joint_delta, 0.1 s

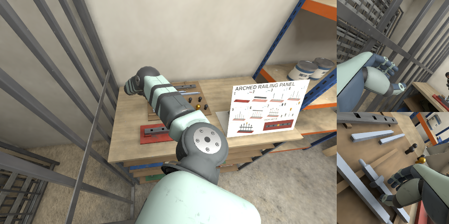R joints 97 36 12 57 65 -31 68, 389 -565 29, 0 0 -100, -77 -63 0, 27, tips 12 20 105, 18 59 105, 3 59 106, -10 59 102. L joints 94 135 -15 103 -62 -75 -49, 51 266 118, 38 -92 2, -91 -38 -15, 29, tips 12 -19 104, 18 -60 106, 3 -60 105, -11 -60 102. Torso joints 810. Base. Head -64 52. Camera 85 -68 687, 27 -56 -78, -90 -44 0

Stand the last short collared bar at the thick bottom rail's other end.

R497500500497499499500499t500500499i500500500m500500500r500500500 L500500500500500500500499t500500500i500501500m500500500r500500500 B500500500
